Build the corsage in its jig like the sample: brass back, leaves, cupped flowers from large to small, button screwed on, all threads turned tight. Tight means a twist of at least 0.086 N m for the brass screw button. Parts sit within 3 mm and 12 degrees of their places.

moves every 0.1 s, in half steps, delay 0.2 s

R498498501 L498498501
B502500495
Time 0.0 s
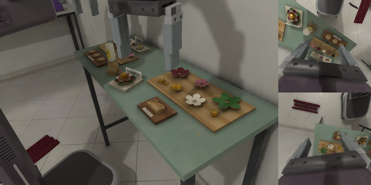C533 R501537338500600500421500561094e466424363 L441541474501600500421500562094e405425464

B508499482
L498500501 B516498465
B522497451
B527497440
B528496436
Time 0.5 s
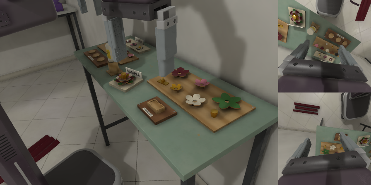C533 R498536332501600500426500567094e466424361 L448541472501600501426500567094e410425465

B528496436
B526497441
B521497451
B514498466
B507499483
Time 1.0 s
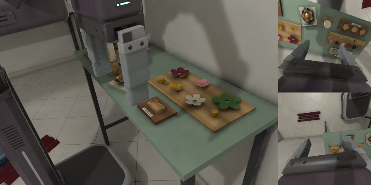C533 R490537317500600500443500582094e464424353 L473541465500600500444500583094e434425467

hold
hold
hold
hold
hold
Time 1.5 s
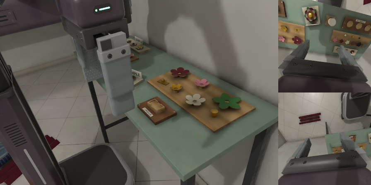C533 R487537314500600500447500585094e463424350 L477541463501600500448500585094e440425466

R504510522500498500462
R509520547
R513532569500498500500
R517538583500496500500
R519544591500494500500
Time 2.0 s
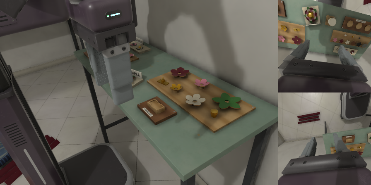C533 R489540321500600500446500584056e464424352 L477541463501600500448500585094e440425466

R518546593
R519546595502496499500
R520544592501494497500
R518544593501494497500
R518544593502496499500
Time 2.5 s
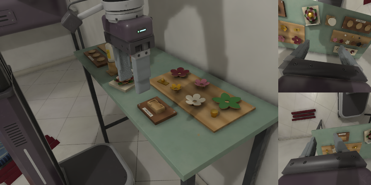C533 R494553346500600500443500582056e474428359 L478541463501600500448500585094e440425466

R520546592500496500500e547540553 Le502500499
R521546594500494500500e534544566 Le504500498
R521544594e521546572 Le504500498
R518544593502496499500e515548573 Le504500498
R518546593501494497500e512548572 Le504500498
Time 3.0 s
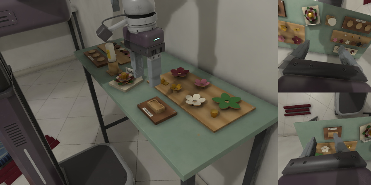C533 R499566371499600500439500579056e486438373 L478541463500600500448500585094e441425466

R520546592501494497500e506550573 Le504500498
R522544592500494500500e508548572 Le504500498
R520542592
R520544592502496499500
R521544594502494499500
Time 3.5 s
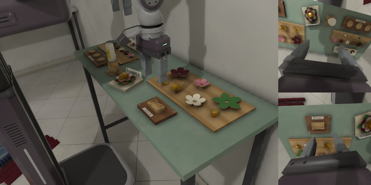C533 R505579397499600499435500576056e490452393 L478541463500600500448500585094e441425466

R521538590
R520532584501496497500
R514524566
R508518549504498498500
R504508527
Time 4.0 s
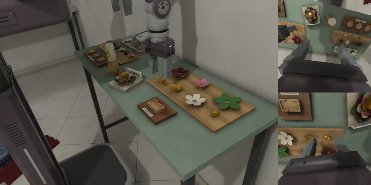C533 R509590420499600499432501574056e493464412 L478541463500600500448500585094e441425466

hold
hold
R498498501500500500500
hold
hold
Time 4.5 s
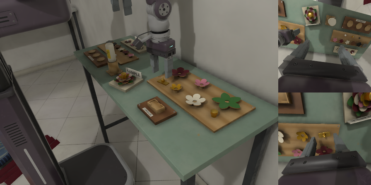C533 R510592425500600500432500573056e493467416 L477541463500600500448500585094e441424466

hold
hold
R497498499
R497496499
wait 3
R498510501500500500468
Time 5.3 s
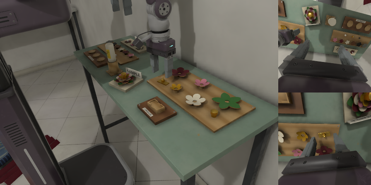C533 R510591425500600500432500573056e493467416 L478541463500600500448500585094e441425466

R500520500
R500522500
R500520500
R498516501
R498512501
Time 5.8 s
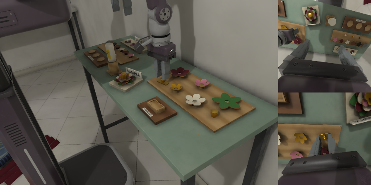C533 R511596425499600500432500573024e494470417 L478541463500600500448500585094e441425466

R498508501
R498504501
hold
hold
R498498501500500500476
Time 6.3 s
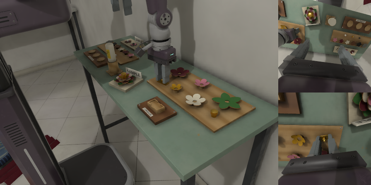C533 R511599425499600500432500573024e494474417 L478541463500600500448500585094e441424466

hold
hold
hold
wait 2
R497474499
R497450495499502498500
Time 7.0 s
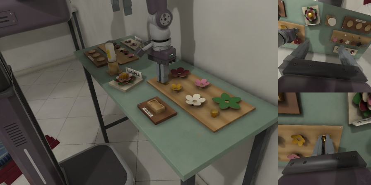C533 R511599425499600500432500573011e494474417 L478541463500600500448500585094e441425466

R492438475500508500500
R485440450500512500500
R477464424498512501500
R475490406498512501500
R473500398500512500500
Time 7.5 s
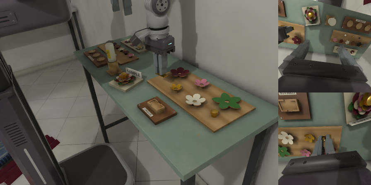C533 R509586418501600500436500577011e492462412 L477541463500600500448500585094e441425466

R473502398500512500500e485502418 Le500498500
R476508407498512501500e470512423 Le502500499
R477514420498512501500e472520436 Le502500499
R485526450500508500500e481530460 Le502500499
R494532478500506500500e491536482 Le502500499
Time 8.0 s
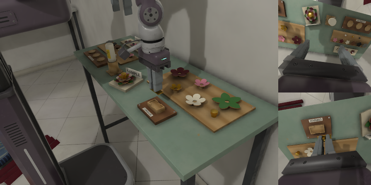C533 R503588391500600500445500584011e491461392 L478541463500600500448500585094e442424466

R497522495
hold
hold
hold
R497502499
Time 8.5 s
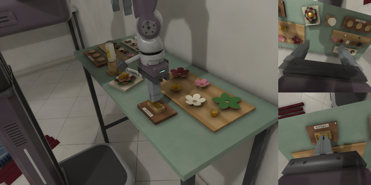C533 R502593387499600500448500586003e489466387 L478541463500600500448500585094e442424466

R497500499
R498496501
R498492501
R500490496499496498500
R503492492499492498500
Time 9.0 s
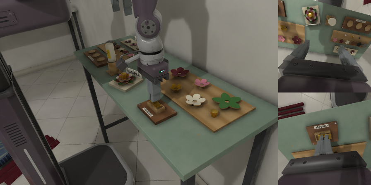C533 R502592387499600500448500586003e489466387 L478541463500600500448500585094e442424466

R502494495500494500500
hold
hold
hold
hold
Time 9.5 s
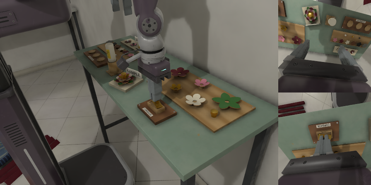C533 R503591385500600500445500584003e489465386 L478541463500600500448500585094e442424466

hold
hold
R496498502
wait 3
R497498499500500500525
hold
hold
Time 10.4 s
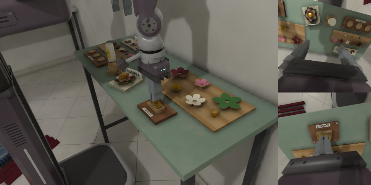C533 R503591386500600500445500584003e489465386 L478541463500600500448500585094e442424466

hold
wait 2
R503504505499512498500
R504510509499526498500
R503512505500532500500
R498510501500528500500
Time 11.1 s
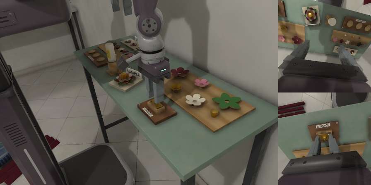C533 R503592386500600500448500586028e489466386 L478541463500600500448500585094e442424466

R498508501500518500500
R498506501
R498504501
hold
hold
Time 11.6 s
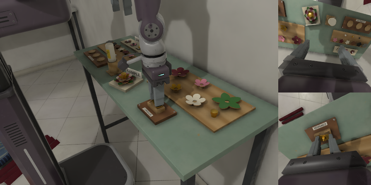C533 R504595386499600500466500594028e490469387 L478541463500600500448500585094e442424466

R497498499500500500472
hold
hold
R498498501
hold
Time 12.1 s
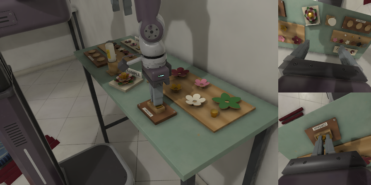C533 R504595386499600500466500594011e490469387 L478541463500600500448500585094e442424466

hold
R498494501
R498488501499498498500
R496490500499488498500
R493496499500478500500
R494498496500476500500
R494498496500476500500e496500497
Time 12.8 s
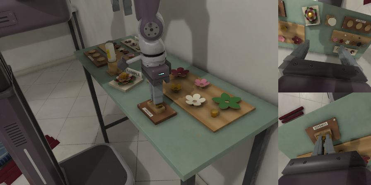C533 R504594386500600500462500593011e490468387 L478541463500600500448500585094e442424466

R495498498500484500500
hold
hold
hold
hold
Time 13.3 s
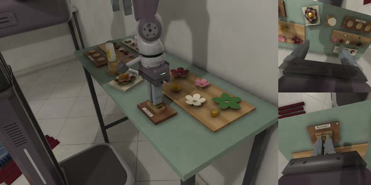C533 R503594386500600500448500585011e490468386 L478541463500600500448500585094e442424466

Re510498497
hold
R499498498503500496500e537496489 Le500500500
R500500500510500493500e556494473 Le496502502
R497500504515500490500
R495500504517500490500
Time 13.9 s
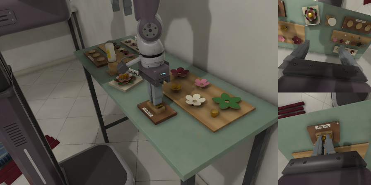C533 R503594385501600500448500585011e494467385 L477541463501600500448500585094e442424466

R496500502514500491500
R496502502
R496502500
R496498497497500499500
R498498496495500503500
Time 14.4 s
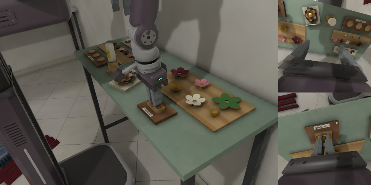C533 R503595386507599512448493585011e500468378 L477541463501600500448500585094e442424466

R499500498490500507500
R497502499486500509500
R498502501486500509500
R499502503492500506500
R497500504495500504500
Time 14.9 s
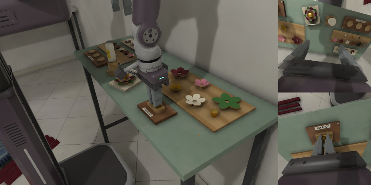C533 R503595385504600505448497585011e498468382 L478541463500600500448500585094e442424466

hold
hold
hold
R498498501500500500519
hold
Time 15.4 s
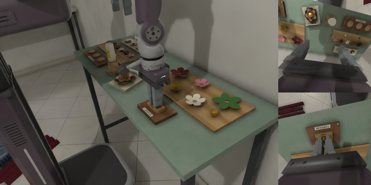C533 R503596386500600501448499585011e495469386 L478541463500600500448500585094e442424466

hold
hold
hold
hold
R498476501500500500540
R504456500500500500540
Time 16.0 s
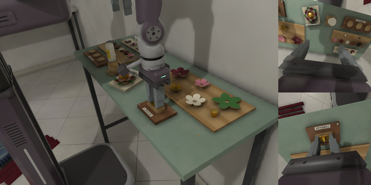C533 R503596386500600501448499585030e495469386 L478541463500600500448500585094e442424466

R533458500499500498532
R561468497
R558484497
R543496497
R537498498500500500500
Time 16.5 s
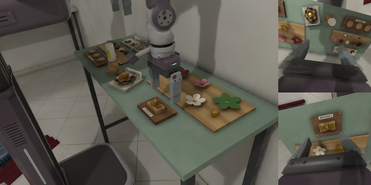C533 R512587385500600500448500585092e501461386 L477541463501600500448500585094e442424466

R533496500
R535496499e538500500 Le498500501
R539498499
R563500497
R590498497
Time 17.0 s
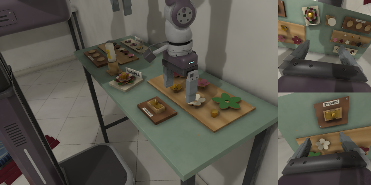C533 R522588385499600500448500586092e512460385 L477541463501600500448500585094e442424466

R601498498
R598500497
R591510496499502498500
R578520496
R556524497
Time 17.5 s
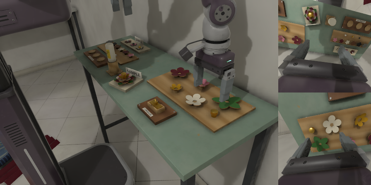C533 R546589385499600500448499586092e516467386 L478541463501600500448500585094e441424466

R537524498
R517514499
hold
R498498501
hold
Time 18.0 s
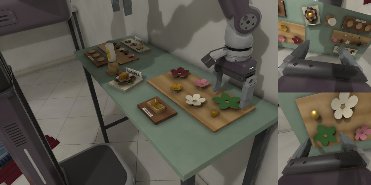C533 R558595384499600500449499586092e517480386 L478541463500600500448500585094e441424466

hold
R497506499
R496514497500498500500
R498514496
R499512498
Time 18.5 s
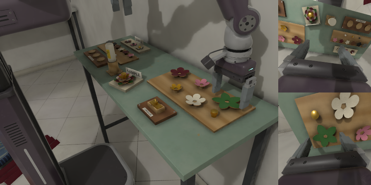C533 R558596384500600500449500586092e517481386 L478541463500600500448500585094e441424466

R498508501499500498500
R496504502
R496502502
hold
hold
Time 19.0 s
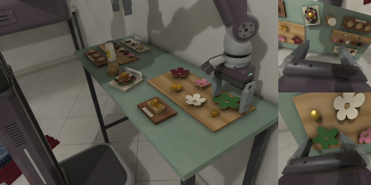C533 R558599384500600500448500585092e517484385 L478541463500600500448500585094e441424466

R497498499500500500485
hold
R498496501
hold
R498496501500500500497
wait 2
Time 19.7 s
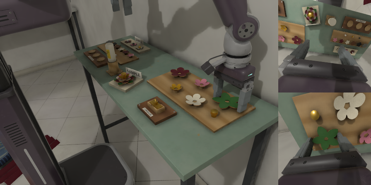C533 R558599384500600500448500585079e517485385 L478541463500600500448500585094e441424466

R496476502
R491454500
R465448501
R435454502
R411472505
R400490504
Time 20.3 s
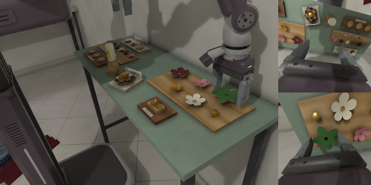C533 R555592384500600500448500585079e517475385 L478541463500600500448500585094e441424466

R395500504
R395500504
R395500504
R398500505
R404500504
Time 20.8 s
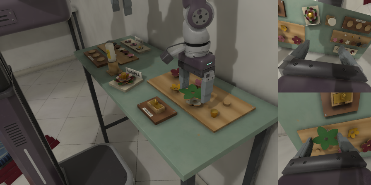C533 R529589384500600500448500585079e514463385 L478541463500600500448500585094e442424466

R417500502e487504495 Le502500499
R437504503
R457508503
R477506502
hold
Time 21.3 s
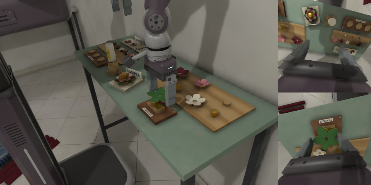C533 R507590384500600500448500585079e511462384 L477541463500600500448500585094e442424466

hold
hold
R497508499500498500500
R497516499
R500518500
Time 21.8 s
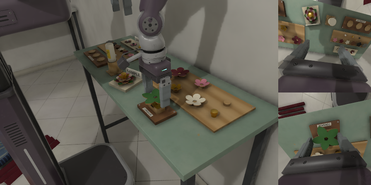C533 R504591384500600500448500585079e512464384 L478541463500600500448500585094e442424466

R498516501
R498512501
R498508501
R497506499
R497504499
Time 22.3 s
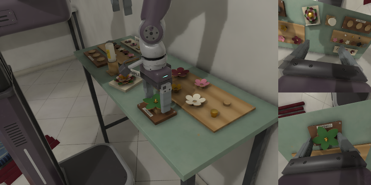C533 R504596384499600500447500585079e513469383 L478541463500600500448500585094e442424466

R498502501
hold
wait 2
R498498501500498500507
hold
hold
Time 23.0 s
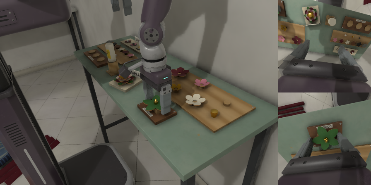C533 R504597384500600500447500585079e513470383 L478541463500600500448500585094e442424466

hold
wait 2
R498476501
R501454506500498500500
R513452532500492500500
R528462562500484500496
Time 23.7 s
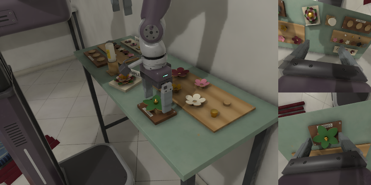C533 R504594384500600500446500584086e512468383 L478541463500600500448500585094e442424466

R535480583500480500500
R541494591502478499500
R544502592502480499500
R546502591500480500500
R543500590500480500500
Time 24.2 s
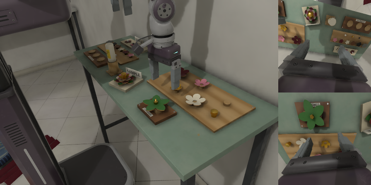C533 R513588404500600500433500575082e511460401 L478541463500600500448500585094e442424466

R541502589499480498500
R537508587501480497500
R535516578502482499500
R527522560502486499500
R517522541502490499500
